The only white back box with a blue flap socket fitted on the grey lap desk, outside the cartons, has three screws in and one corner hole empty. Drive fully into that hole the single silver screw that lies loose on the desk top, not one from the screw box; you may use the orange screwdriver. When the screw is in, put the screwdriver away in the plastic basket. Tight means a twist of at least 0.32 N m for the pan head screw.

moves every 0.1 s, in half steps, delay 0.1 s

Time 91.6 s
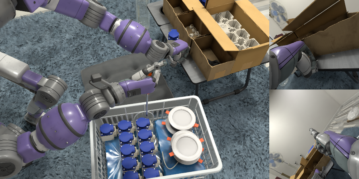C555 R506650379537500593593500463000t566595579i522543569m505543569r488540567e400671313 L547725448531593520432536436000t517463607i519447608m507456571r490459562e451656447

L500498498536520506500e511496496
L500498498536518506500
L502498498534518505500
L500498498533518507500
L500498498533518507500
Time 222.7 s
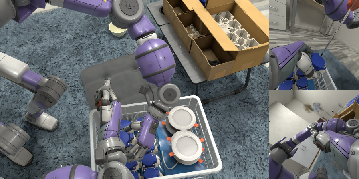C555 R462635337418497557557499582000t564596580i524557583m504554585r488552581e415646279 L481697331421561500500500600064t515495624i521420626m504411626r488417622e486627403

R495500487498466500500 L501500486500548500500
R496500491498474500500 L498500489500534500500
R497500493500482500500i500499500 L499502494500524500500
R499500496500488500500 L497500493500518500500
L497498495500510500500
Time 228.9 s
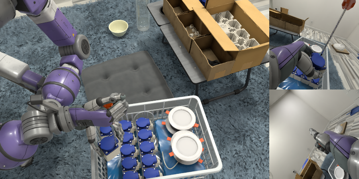C555 R483635343559498580580499441000t566595580i522552581m505554585r488549579e372676310 L471697332549562439421501438064t517495625i520420625m503412625r487418621e435673419

Ri501507503m500503502r499506504
Rr500502501 Lt502461494r501503500
Rt498501500i500502501m500499499
Ri500498499r500498499 Lt501462494
Ri500497499r500499499
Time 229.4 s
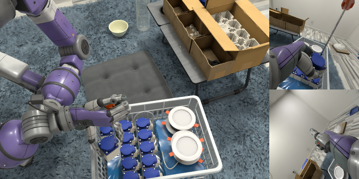C555 R483635343560498580580499440000t564596579i523558584m505556586r488553582e371676311 L471697332549562439422501438064t517495625i520420625m503412625r487418621e435673419

hold
R498500502500492498500t500500501i500498499 L502498502500508500500t500462494m501511499
R493500503500482498500 L503498505500520500500
R489500506500470500500i500498499 L508498510500536500500
R482500508500456500500t499500500i500499499 L512498511500552500500e558456582
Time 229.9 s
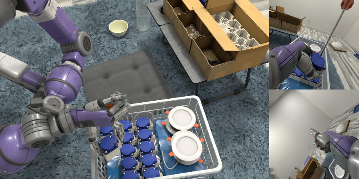C555 R482635344549498587587498450000t565596580i523555583m505556586r488552582e373673299 L472697332540563433414501450064t516495625i520420625m503412626r487417622e439671426

R481500504502456500500 L512498511500554500500e563448579
R484500499502462500500 L510498510500546500500e551450564
R487500501502468500500i500500499 L507498508500538502500e540456550
R490500498500472502500e530422419 L509500506500536502500e538456541
R491502496500472502500e522454458 L511500505500536500500e535456536
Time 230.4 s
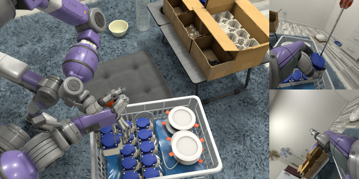C555 R477635346519498598598499481000t564596580i522555582m505556586r488552581e380653267 L473697334509563423401500488064t516495625i521420625m504412626r487417622e452659441

R488500497500470500500i500501501e514488493 L511500505500538500500e536454532
R486498499500468500500t499500499 L512498503498538500500e535454528
R484496499502462500500 L514498503500544500500e540448525
R480498496502454500500 L516498501500554500500e549438519
R479498493500448500500t499501499 L516500500500562502500e556434504
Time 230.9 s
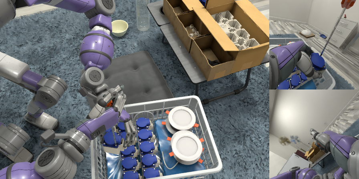C555 R472635345486498599599500514000t563596579i522556583m505556586r488552581e385654269 L475697334479563425404500527064t516495625i521420625m504412626r487417622e463645448

R479498491500446500500t501500500 L519500498500564502500e567430486
R482498490500448500500 L519498496500562502500e571430464
R482500488500448500500 L520498494500562500500e576426445
R485500486500448500500 L521496490498564500500t500462494i500522496m501512498e571432428
R485500484500446500500 L516502493502566500500e559448417
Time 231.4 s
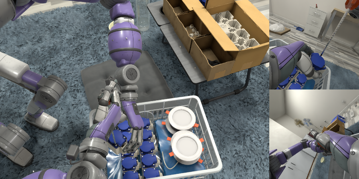C555 R465635341442498582582500558000t564596579i522556583m505556586r488552581e401650273 L478697334441562448434500576064t515495625i521420625m504412626r487417622e480628438

R487500483500446500500 L515498489502564500500
R488500481500448500500 L513498487502562500500
R491500484500456500500 L509498488500554500500
R492500488498466500500 L504498491500542500500
R495500493498478500500 L502498492500526500500
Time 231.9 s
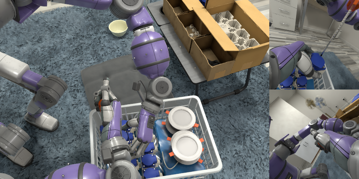C555 R461635336414498551551499586000t564596579i522556583m505556586r488552581e418644280 L480697333423562484479500598064t514495625i521420625m504412626r488417622e487624416

R498500498 Lt503462494
hold
hold
Ri500499498m500499497r500499498
Ri500494489m500493488r500494488
Rm500493488
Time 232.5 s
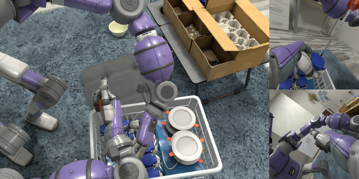C555 R461635335412498548548500588000t564596579i522555581m505555584r488552580e419643281 L480697332422562487483500599064t514495625i521420625m504412626r488417622e487625413

Ri500501501m500494488r500495488
Ri500500499m500501500r500500501
Ri500500499m500500499r500500499
Ri500500498m500500499r500500499
Ri500499498m500500498r500500498 Lt504462494m500512498
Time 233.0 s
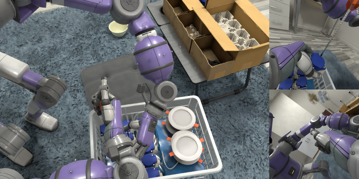C555 R461635335412498548548500588000t564595579i522551576m505549575r488546572e419643281 L480697332422562487483500599064t515495625i521420625m504412626r488417622e487625413

Ri500499497m500500497r500500498
hold
Ri500499497m500500496r500500497
Ri500499497m500500496
Ri500499497
Ri500499497m500500496r500500497
